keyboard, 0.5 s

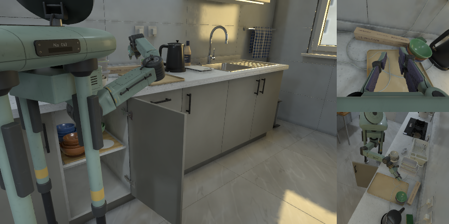R -232 176 1588, -24 46 85, 87 -28 40, 30. Base. Camera 1150, 1 34 94, 100 -2 0

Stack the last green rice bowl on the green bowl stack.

> a8 r7 w72 i2 e4 j1
